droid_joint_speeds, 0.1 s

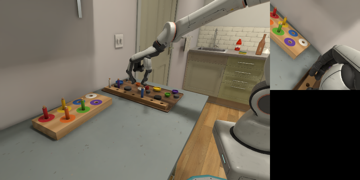R joints 24 -1 119 22 33 -52, 585 -154 978, 5 1 -100, 100 -5 5, 31, tips 21 40 177, 33 92 178, 9 93 178, -14 57 93, -30 55 85. Torso joints 441. Base. Camera 405 593 1248, 24 -89 -39, -96 -27 3

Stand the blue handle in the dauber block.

[0.10, -0.12, 0.16, 0.13, 0.01, -0.21, 0.77, 0.000, 0.000, 0.000, 0.000, 0.000, 0.000, 0.000, 0.000, 0.000, 0.000, 0.000, 0.000, 0.000, 0.000, 0.000, 0.000, 0.000, 0.000, 0.00]
